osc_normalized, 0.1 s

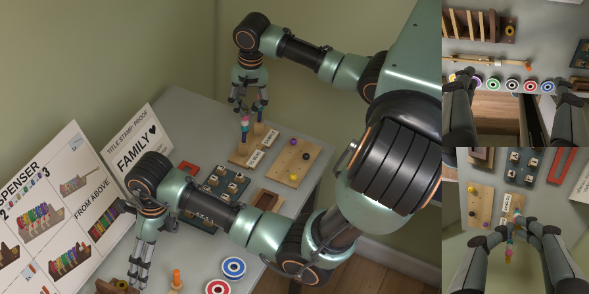R 507 -308 971, 0 0 -100, 97 25 0, 0, tips 0 -9 145, 12 7 147, -12 8 147. L 487 175 971, 0 0 -100, 0 -100 0, 126, tips 0 75 145, 12 -74 147, -12 -74 147. Base. Camera 15 868 2127, 30 -63 -71, -89 -45 2

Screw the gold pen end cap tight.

[-0.003, 0.007, 0.000, 0.000, 0.000, -0.336, 1.00, 0.000, 0.000, 0.000, 0.000, 0.000, 0.000, 0.000, 0.000, 0.000, 0.000, 0.000, 0.000, 0.000, 0.000, 0.000, -1.00, 0.000, 0.000, 0.000, 0.000, 0.000, 0.000, 0.000, 0.000, 0.000, 0.000, 0.000, 0.000]
